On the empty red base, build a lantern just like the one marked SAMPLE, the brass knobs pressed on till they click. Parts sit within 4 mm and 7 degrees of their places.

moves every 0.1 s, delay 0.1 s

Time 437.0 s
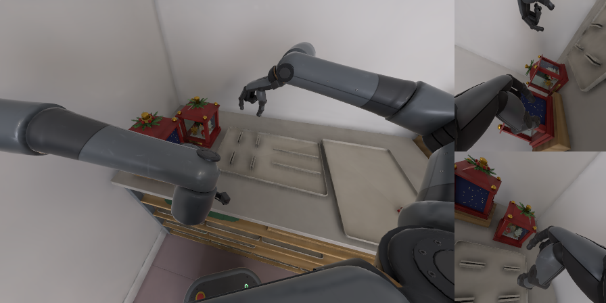C546 R522576384494600503423493563037t516510624i527582625m506544575r487540566e602538302 L464592331453576544492546412017t517477624i525431625m506456575r487460567e405524292

R545511470500485499500
R545511470499485500500
R545511471499485500500
R546511471499485499500
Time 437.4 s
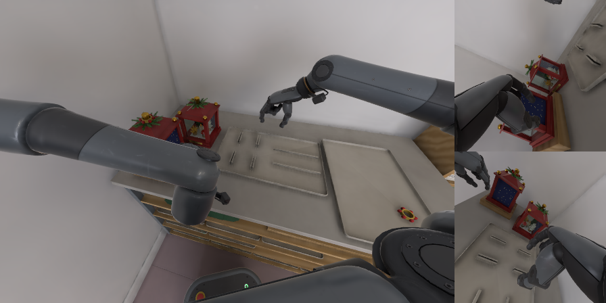C546 R542581371494600503411494545037t516510624i527582625m506544575r487540566e612535287 L464592331453576544492546412017t517477624i525431625m506456575r487460567e405524292

R546511471499485499500
R545510471499485500500
R545510471499485500500
R546511471500486499500
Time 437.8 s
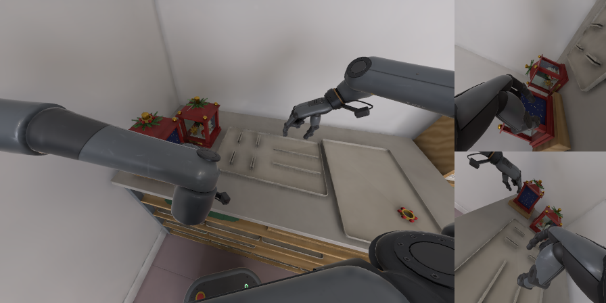C546 R562586359495600501403494524037t516510624i527582625m506544575r487540566e616528274 L464592331453576544492546412017t517477624i525431625m506456575r487460567e406524292

R546511471500486499500
R546511471499485499500
R546511472499485500500
R546511472499485500500
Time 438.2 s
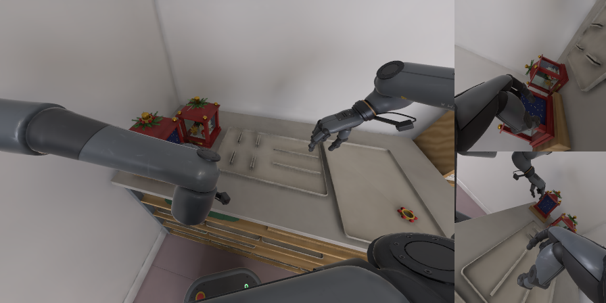C546 R581590346496600501400496503037t516510624i527582625m506544575r487540566e616522265 L464592331453576544492546412017t517477624i525431625m506456575r487460567e406524293

R546511471499485499500
R546511470500485499500
R547511471500485499500
R546512471499485499500e501502496
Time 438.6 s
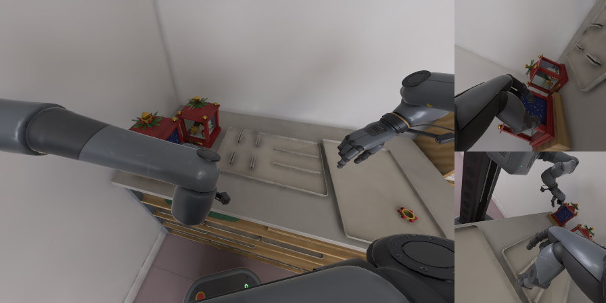C546 R601595334496600500402496481037t516510624i527582625m506544575r487540566e616519261 L464592331453576544492546412017t517477624i525431625m506456575r487460567e406524292

R546512471499485499500
R546511471500485499500
R547511471500486499500
R546511471500486499500
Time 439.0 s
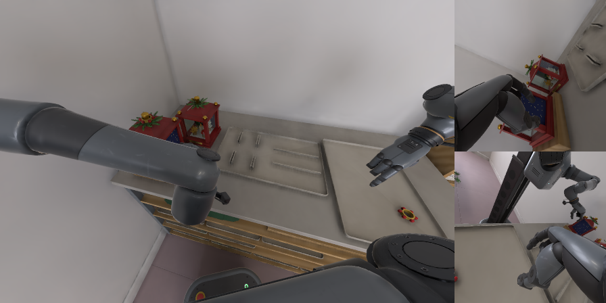C546 R621600321497600500409497460037t516510624i527582625m506544575r487540566e616519259 L464592331453576544492546412017t517477624i525431625m506456575r487460567e405524292

R545513471500485499500
R541519474500484499500
R534526478499484499500
R522527486499486499500
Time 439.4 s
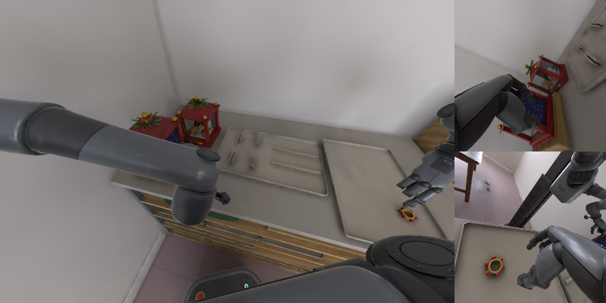C546 R639607309497600499420497440037t516510624i527582625m506544575r487540566e616521261 L464592331453576544492546412017t517477624i525431625m506456575r487460567e405524292

R510524494500490499500
R502515499
hold
hold
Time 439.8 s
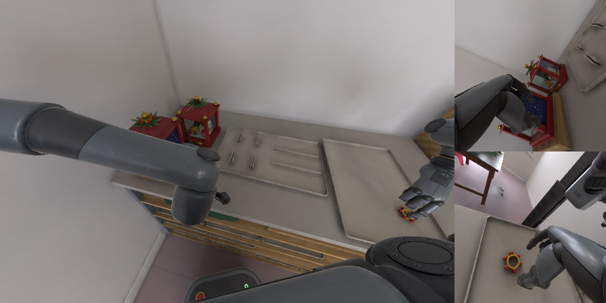C546 R643615307498600499428498431037t516510624i527582625m506544575r487540566e617525264 L464592331453576544492546412017t517477624i525431625m506456575r487460567e405524292

hold
R500500500
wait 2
R504505496500498500500
R508511493500497499500
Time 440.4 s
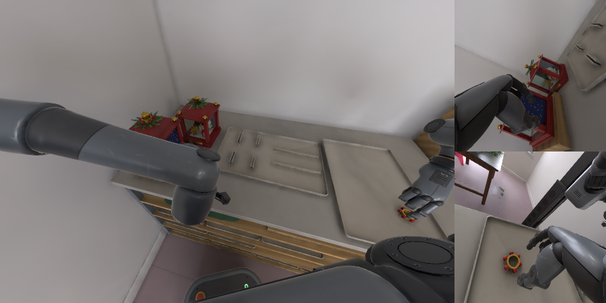C546 R643615307498600499427498431037t516510624i527582625m506544575r487540566e617525264 L464592331453576544492546412017t517477624i525431625m506456575r487460567e406524292

R509514492
R507514493500498500500t501502500i500498500
R504512496t500504500i499496500
R501510499
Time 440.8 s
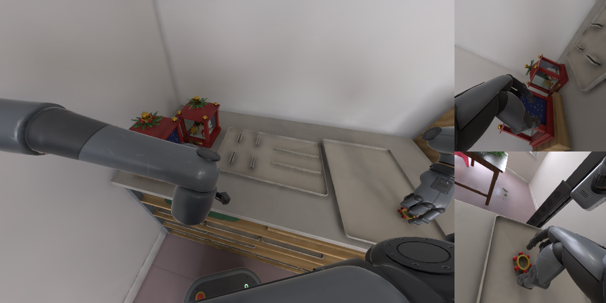C546 R647620304499600499430498429036t517510624i527582625m506544575r487540566e618527265 L464592331453576544492546412017t517477624i525431625m506456575r487460567e405524292

R500506500t500503500i500497500
Rt500499500
R499503500499500500500t500504499i499494499m500500499r500500499
Rt500505499m500500497r500500497
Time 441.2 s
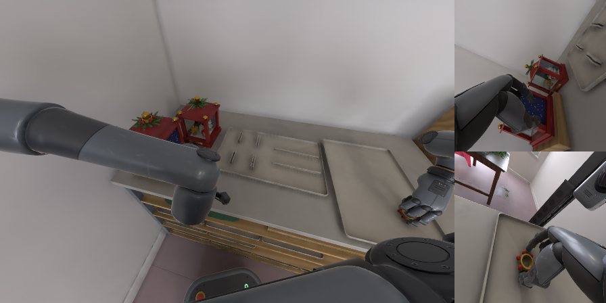C546 R648623304499600499430499428032t517513624i526578625m506544575r487540566e618528266 L464592331453576544492546412017t517477624i525431625m506456575r487460567e406524293

Rt500507499i499494499
Rt501508500i500495500m500500497r500500497
Rt501508500i500496500m500500497r500500497
Rt501508500i500496500m500500497r500500497
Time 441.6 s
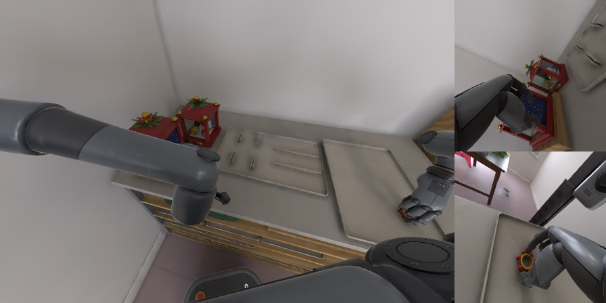C546 R647623304500600499430499428026t517515623i526571624m506544572r487540563e618528266 L464592331453576544492546412017t517477624i525431625m506456575r487460567e406524292

Rt500508499i499496499m500500497r500500497
Ri500496499m500500497
Rt500507499i500496499m500500497r500501498
Rm500500497
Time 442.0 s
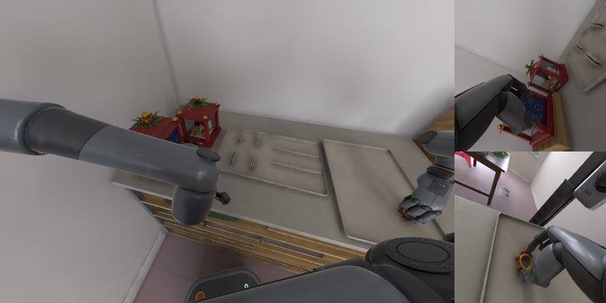C546 R647623304500600499430499428020t517520623i525567624m506544568r487540560e618528266 L464592331453576544492546412017t517477624i525431625m506456575r487460567e406524292

hold
Rr500501499
R500500500
R500492500
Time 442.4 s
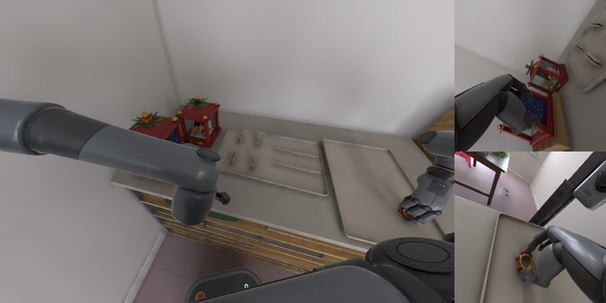C546 R647623304500600498430499428019t517520623i525567624m506544565r487542558e618528266 L464592331453576544492546412017t517477624i525431625m506456575r487460567e406524292

R498481500500501501500t501506500i500496500
R493469503500505500500
R485463508500510500500
R472469516500513500500t501506499i499493498
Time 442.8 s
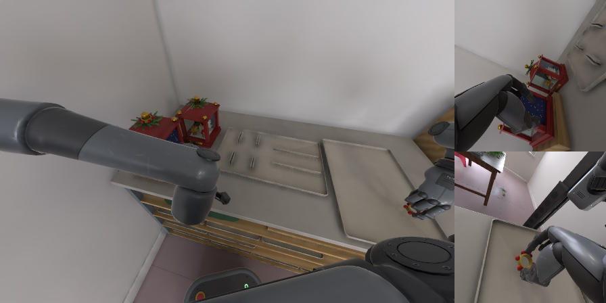C546 R645613305499600499427499432018t516522623i525568625m506544565r487542558e617524263 L464592331453576544492546412017t517477624i525431625m506456575r487460567e405524292

R461478523500513500500
R456485526499513501500
R455487526499513501500
R454487526500513500500
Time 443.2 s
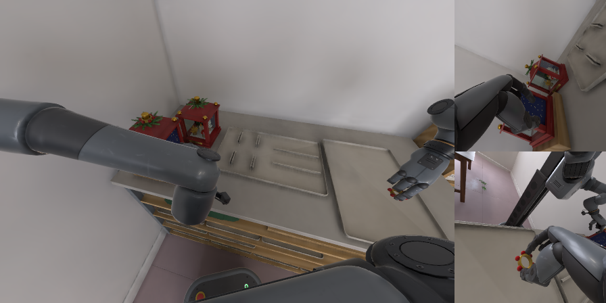C546 R629604314499600498415498448017t516522623i525566624m506544565r487542558e616520260 L464592331453576544492546412017t517477624i525431625m506456575r487460567e406524292

R454487526500513500500
R454487526500512501500
R455488527501512501500t502507499
R455488527500513500500
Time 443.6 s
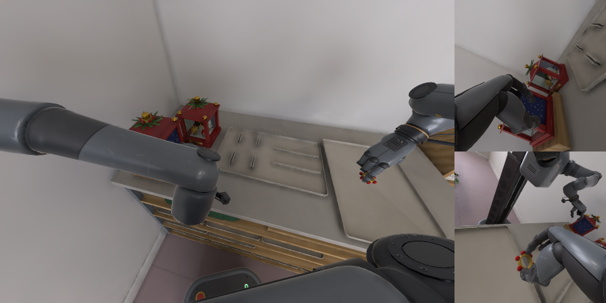C546 R608598326499600498407498464017t516522623i525566624m506544565r487542558e616519259 L464592331453576544492546412017t517477624i525431625m506456575r487460567e406524292

R454487526500513500500
R454487526501513501500
R455487526501513501500
R455488526500512500500
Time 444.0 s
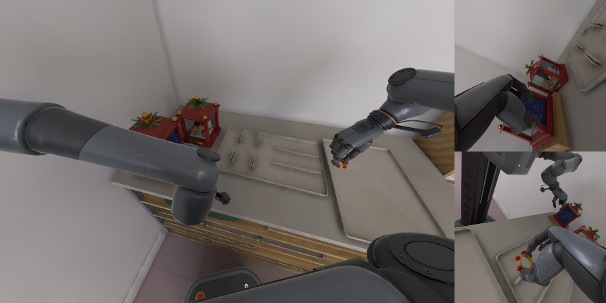C546 R588593337499600499401498483017t517521623i525566624m506544565r487542558e616520262 L464592331453576544492546412017t517477624i525431625m506456575r487460567e406524292

R455488526500512500500
R455487527501513500500
R455487526501513500500
R455488526500513501500
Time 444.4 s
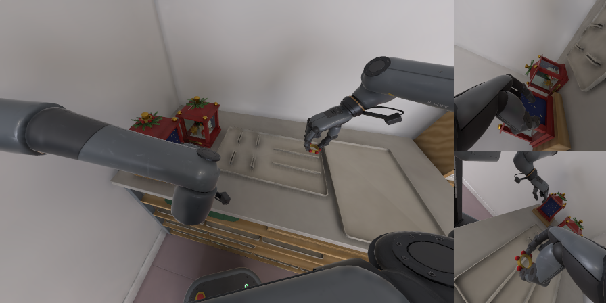C546 R569587349499600499400499502017t517521623i525566624m506544565r487542558e616524268 L464592331453576544492546412017t517477624i525431625m506456575r487460567e406524292

R455488526500513501500
R455488527501513500500e494513528
R455488527501512500500e491511530
R454487526501512500500
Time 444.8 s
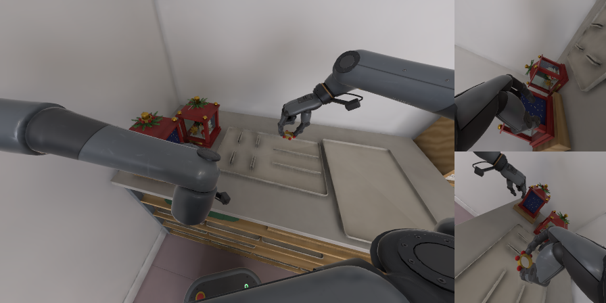C546 R549581360498600499402499521017t517521623i525566624m506544565r487542558e615531279 L464592331453576544492546412017t517477624i525431625m506456575r487460567e405524292

R454488526501513500500
R455489527501513500500
R455489527501513500500
R455488527500513500500
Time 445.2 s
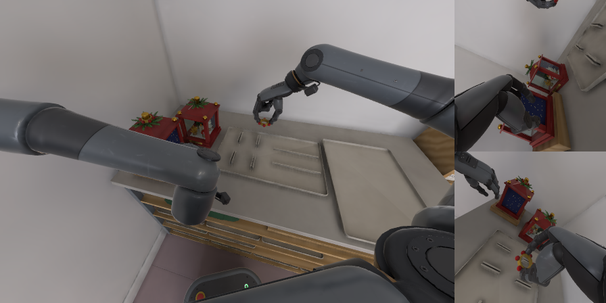C546 R528576372498600499408498539017t517521623i525566624m506544565r487542558e609536293 L464592331453576544492546412017t517477624i525431625m506456575r487460567e406524292

R455488527500513500500
R455488527501513499500
R455489527501513499500
R455489527501513500500e461496528
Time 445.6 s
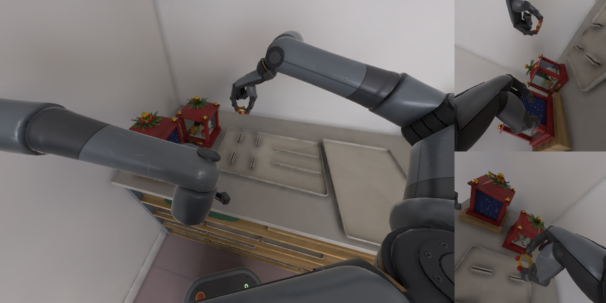C546 R508570383498600499417499556017t517521623i525566624m506544565r487542558e596538308 L464592331453576544492546412017t517477624i525431625m506456575r487460567e406524292

R455489527501513500500e458494525
R455489527501513499500e453493523
R454489528501513499500e450493519
R454488528501513500500
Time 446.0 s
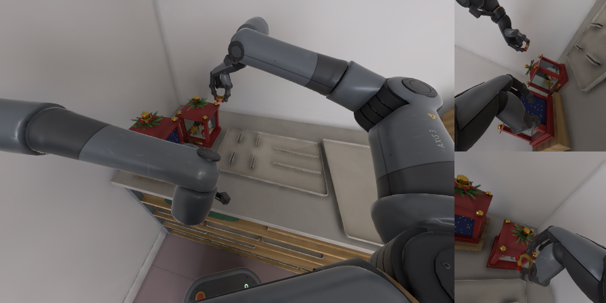C546 R488565394498600499429499570017t517521623i525566624m506544565r487542558e577536320 L464592331453576544492546412017t517477624i525431625m506456575r487460567e406524292

R455490527501513499500
R458497526501514499500
R462505523501514499500
R477515515501511499500
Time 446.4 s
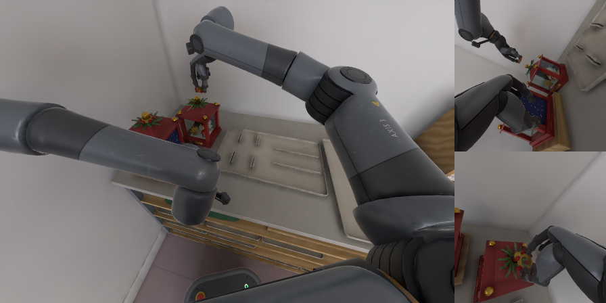C546 R469562405498600499444499583017t517521623i525566624m506544565r487542558e552533325 L464592331453576544492546412017t517477624i525431625m506456575r487460567e406524292

R492520507501507500500
R502514503
R503505501
hold
